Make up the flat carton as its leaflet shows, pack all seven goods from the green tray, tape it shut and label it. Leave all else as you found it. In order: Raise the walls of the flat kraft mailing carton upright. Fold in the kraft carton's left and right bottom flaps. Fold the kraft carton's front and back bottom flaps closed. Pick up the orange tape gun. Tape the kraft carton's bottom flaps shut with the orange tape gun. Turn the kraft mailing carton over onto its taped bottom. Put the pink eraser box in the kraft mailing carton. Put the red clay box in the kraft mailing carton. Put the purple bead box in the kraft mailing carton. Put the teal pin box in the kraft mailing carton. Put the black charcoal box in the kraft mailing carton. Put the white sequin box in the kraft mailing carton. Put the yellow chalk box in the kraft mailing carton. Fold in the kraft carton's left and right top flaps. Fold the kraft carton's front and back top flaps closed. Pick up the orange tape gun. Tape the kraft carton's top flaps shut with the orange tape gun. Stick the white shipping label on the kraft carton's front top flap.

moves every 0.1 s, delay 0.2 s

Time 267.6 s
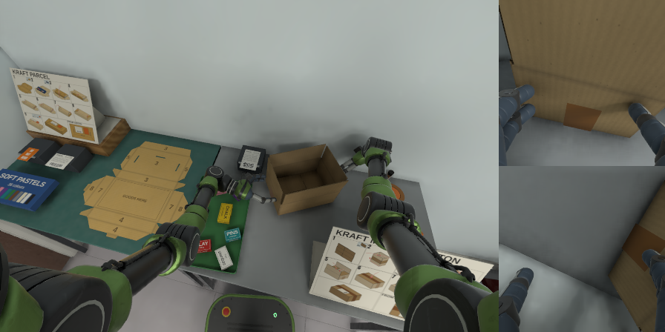C554 R610705400464593512423478440126t500435649i512574647m488582643e584626307 L519701369589537528534488407105t500562645i512440647m488440646e453645294

L505502503
hold
hold
hold
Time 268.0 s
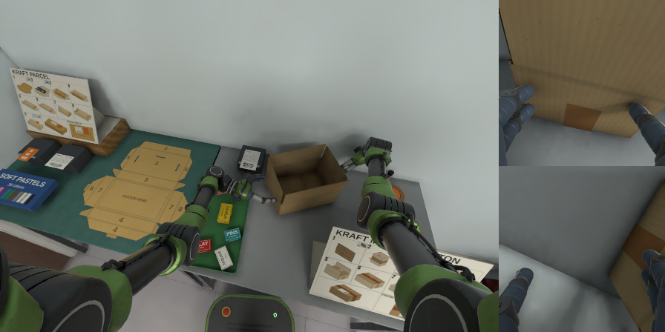C554 R610705400464593512423478440123t500435649i512574647m488575647e584626307 L519701370589537528534488407105t500562645i512440647m488439647e453644295

R508495503 L497496500
R507492495 L492490499
R509484490 L489485497
R510474488 L489480496
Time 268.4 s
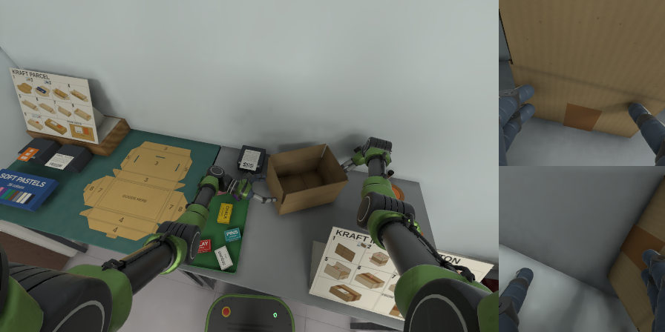C554 R610705399464593511423477440123t500434648i512574647m488574647e584627307 L519701370589537528534488407105t500562645i512440647m488439647e453644295

R512460489 L491475495
R512449491t500478484 L492472496
R512443494t500484488 L494470497
R511443497t500490493 L495470498
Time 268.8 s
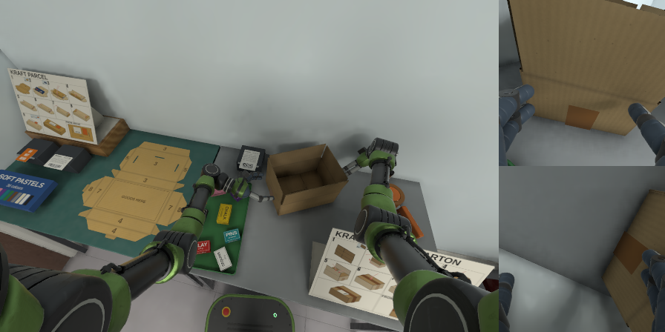C554 R611700393463592511423477440126t500414640i512574647m488574647e582633298 L515695368588538528534488407105t500562645i512440647m488439647e450647287

R508457499t500495497 L497478499
Rt500499500
R502487501t500502502
Rt500505503
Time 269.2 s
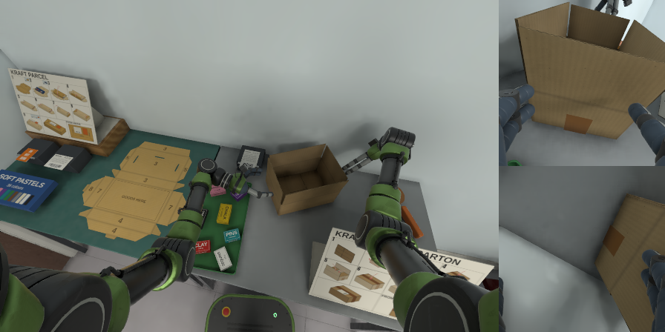C554 R614683391464592512423478440126t500407636i512574647m488574647e583634296 L513686367588538528534488407105t500562645i512440647m488439647e449649284

Rt500506503
Rt500508504
Rt500510505
Rt500509505
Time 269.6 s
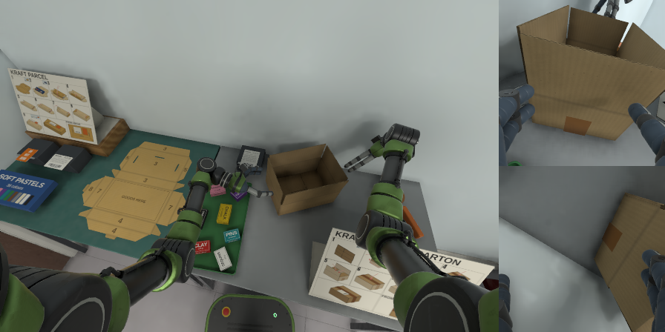C554 R615681392464592513424479439126t500414640i512574647m488574647e583634296 L513685367589537528534488407105t500562645i512440647m488439647e449649283

Rt500507503 L498498498
Rt500504502 L497497497
hold
hold
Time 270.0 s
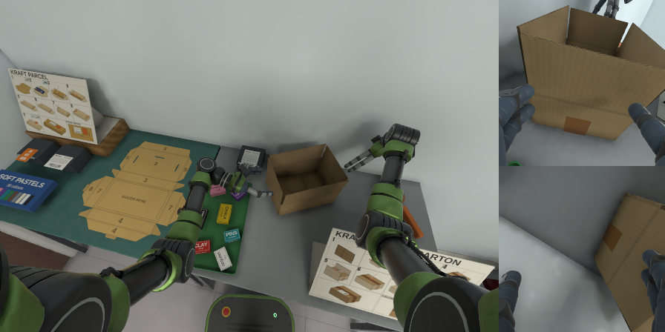C554 R615681391464592513424480438126t500423645i512574647m488574647e583635296 L513685367589537528534488407105t500562645i512440647m488439647e449649283

hold
hold
R502481495 L482502502496496504500t500499500m500501500
R505462490 L464506505492491508500t500491501i500505501m500506501
R508445486 L447508508489486512500t500497500i500502500m500503500
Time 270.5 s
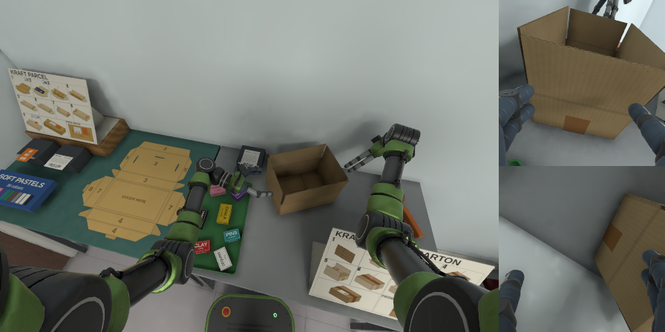C554 R615681391464592513424480438126t500425646i512574647m488574647e583635296 L513685366589537528534488407105t500562645i512440647m488439647e449649283

R509437483 L437510509487483514500t500493501i500505501m500506501
R511430481 L430511510485481515500t500484501i500513501m500513501
R512426480 L425512511483479516500t500498500i500500499m500501500
R513427480 L421512511482476516500t500505499i500498499m500497499
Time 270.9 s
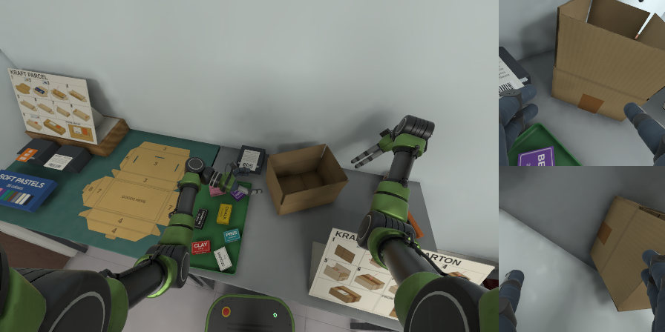C554 R617668388464592514424480438126t500425646i512574647m488574647e584634295 L499687369580550533547483413097t500556646i512442647m488443647e445651279

R512434481 L418511512481475516500
R508450485 L416511511481473515500
R505466489 L414511511481472515500
R502481494 L414511510482471514500
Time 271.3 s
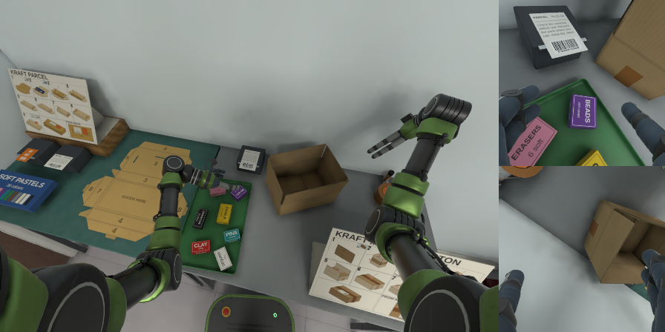C554 R622643382465593514424480438126t500425646i512574647m488574647e590629298 L471692373558571539572477435095t500556646i512444647m488445647e439651278

L414511510482470514500
L415511509483469513500
L415510509485468512500
L417508509487468511500
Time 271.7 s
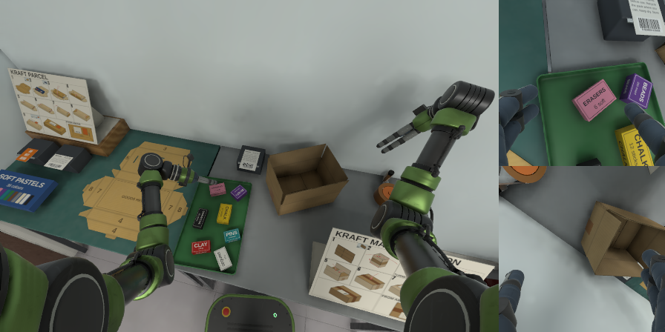C554 R623636380464592513424480438126t500425646i512574647m488574647e591628299 L446696376537585538590479462096t500557646i512444647m488444647e435650279

L420508508488469511500
L426507507490470510500
L431507506491472509500
L439506505493474508500
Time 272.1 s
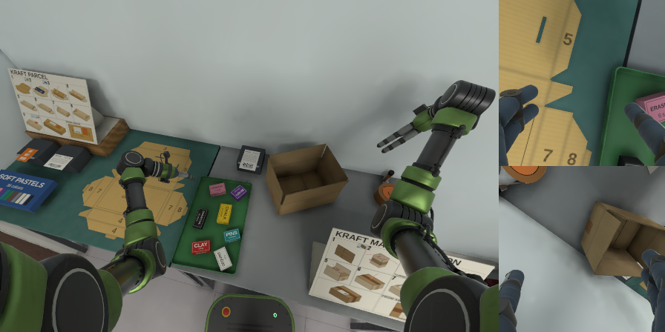C554 R623636380464592513424480438126t500425646i512574647m488574647e591628299 L419699379513594532599487498096t500557646i512444647m488444647e429648282

L447505504495478508500
L464503502497485506500
L480501501
hold
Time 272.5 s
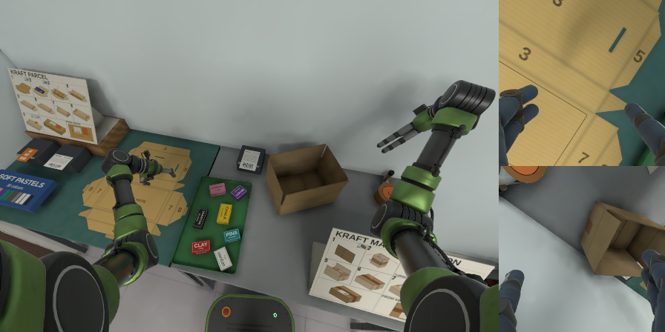C554 R623636380464592513424480438126t500425646i512574647m488574647e592628299 L398702381496597524596497528096t500557646i512444647m488444647e424645286

hold
hold
hold
hold
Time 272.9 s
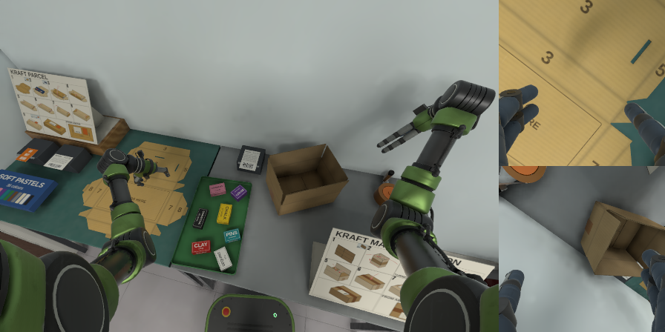C554 R623636380464592513424480438126t500425646i512574647m488574647e591628299 L393702381491597523594500535096t500557646i512444647m488444647e423645287

hold
L501499499
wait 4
R500495499e500495501 L500495500e499494502
R500488499e500488501 L500489500e499488502
R500483499e500483501 L500483500e499482502
R500484498e500484501 L500484499e499483502
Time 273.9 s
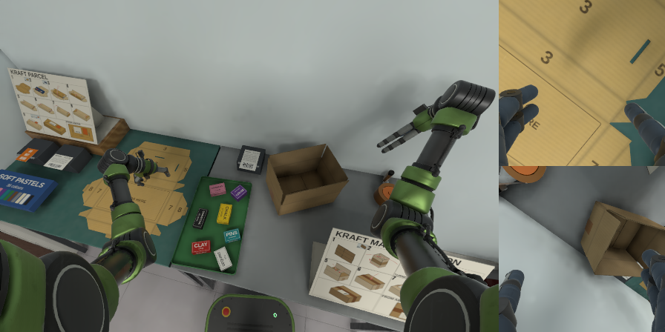C554 R623636380464592513424480438126t500425646i512574647m488574647e592627299 L393702381491597523594500534096t500557646i512444647m488444647e423644287

hold
hold
hold
hold
